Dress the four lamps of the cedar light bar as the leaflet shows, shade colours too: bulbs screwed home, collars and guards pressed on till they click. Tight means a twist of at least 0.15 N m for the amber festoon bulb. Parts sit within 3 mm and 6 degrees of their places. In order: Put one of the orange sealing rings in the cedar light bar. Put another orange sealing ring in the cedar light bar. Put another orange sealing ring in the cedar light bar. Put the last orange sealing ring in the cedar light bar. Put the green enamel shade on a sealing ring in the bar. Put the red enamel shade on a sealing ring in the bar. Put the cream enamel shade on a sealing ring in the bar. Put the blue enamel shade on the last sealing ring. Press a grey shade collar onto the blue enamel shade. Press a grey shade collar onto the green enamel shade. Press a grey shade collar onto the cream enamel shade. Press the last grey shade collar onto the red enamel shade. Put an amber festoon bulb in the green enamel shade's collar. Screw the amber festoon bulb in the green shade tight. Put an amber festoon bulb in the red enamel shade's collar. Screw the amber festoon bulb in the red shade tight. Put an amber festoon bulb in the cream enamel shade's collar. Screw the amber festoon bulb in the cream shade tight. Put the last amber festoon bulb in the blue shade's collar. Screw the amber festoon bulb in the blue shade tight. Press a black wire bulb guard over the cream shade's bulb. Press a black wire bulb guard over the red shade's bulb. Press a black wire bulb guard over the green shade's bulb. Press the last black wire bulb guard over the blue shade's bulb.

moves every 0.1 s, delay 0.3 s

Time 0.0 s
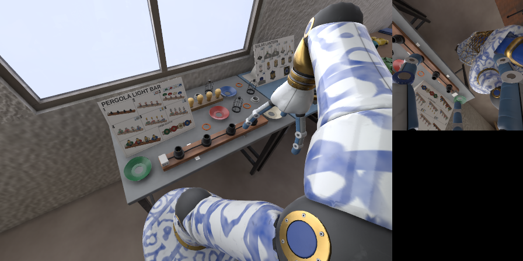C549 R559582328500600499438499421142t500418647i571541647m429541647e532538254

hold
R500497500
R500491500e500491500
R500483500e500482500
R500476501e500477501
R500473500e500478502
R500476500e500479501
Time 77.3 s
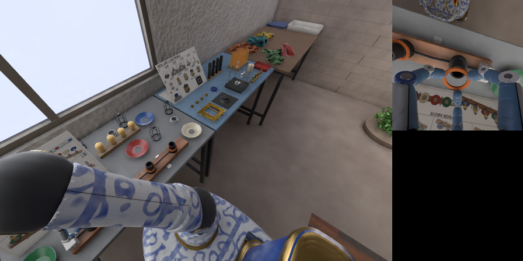C549 R395665284503600502420504440045t500467634i525514633m475514633e451546270

R500510500
R500511500
R500513500
R500514500
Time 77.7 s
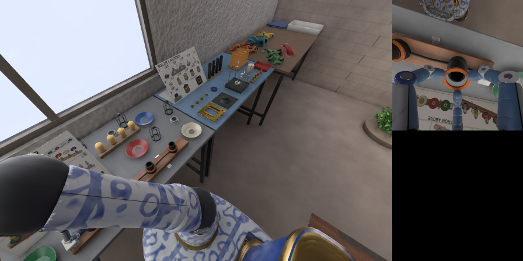C549 R395669284503600502420504440045t500467634i525514633m475514633e448548270

R500515500
R500515500i499500499
R500513500
R501510500
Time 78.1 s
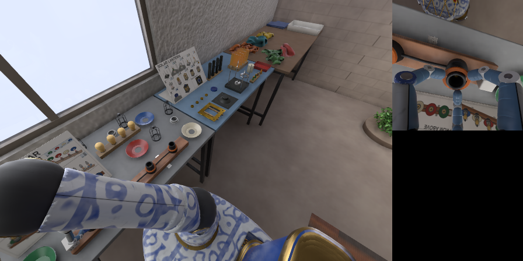C549 R395676284503600502420504440045t500467634i525514633m475514633e445551270

R501505500
hold
R500500500
Rm501499499
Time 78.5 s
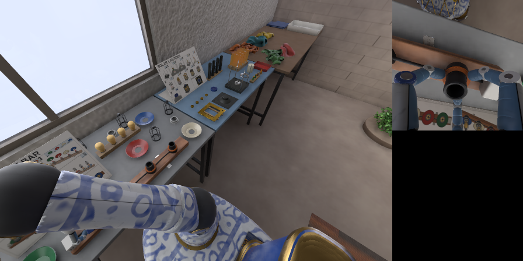C549 R395680284503600502420504440045t500467634i525514632m474514633e443553271

Rt500501499i499499500
Rt500496503i504503505m496502504
Rt500481512i519511514m482511514
Rt500464514i531518516m469518516
Rt500460509i537521510m463522510
Rt500474502
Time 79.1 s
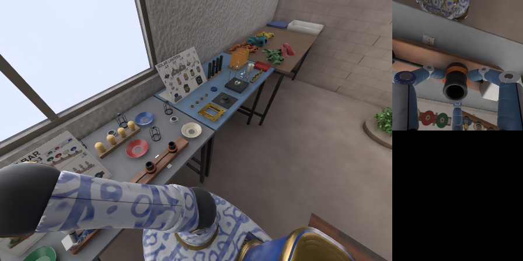C549 R395680284503600502420504440049t500465636i527515635m473515634e443553271

Rt500485498i514508499
Rt500492498i509505498m492505498
Rt500495499
Rt500497500
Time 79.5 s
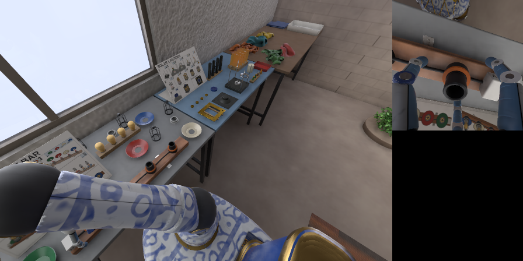C549 R395680284503600502420504440134t500424648i564537648m435537648e443553271

hold
hold
R500498500t500501500
R500496500
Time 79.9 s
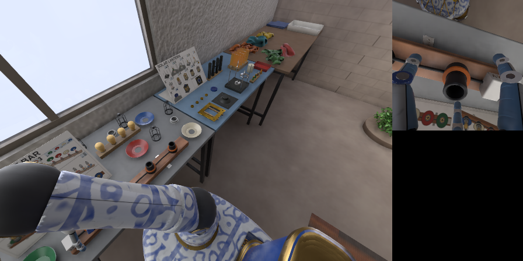C549 R395680284503600502420504440142t500417647i571541647m430541647e443553271

R500492500
R499487499
R495478495
R488471489500498500500
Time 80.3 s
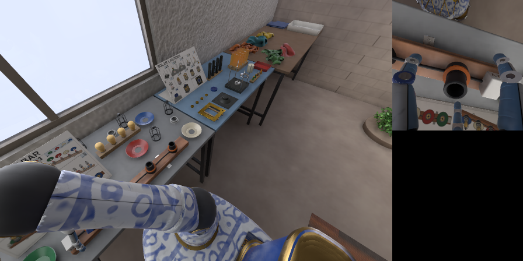C549 R395678284503600502420504440142t500418647i571541647m430541647e444553271

R477469479499493500500
R467474470499487500500e498504489
R459486462499482501500e487515486
R454499457499479501500
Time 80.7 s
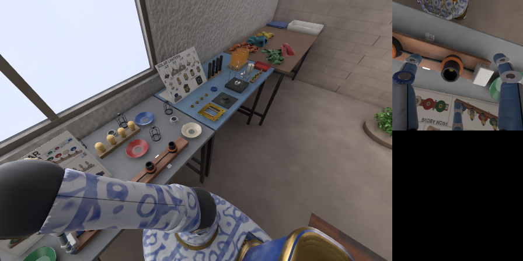C549 R389667279503600502423503436142t500418647i571541647m429541647e447549269

R453511457499478501500
R456520460499480502500
R464526467498485502500
R473529474498491502500
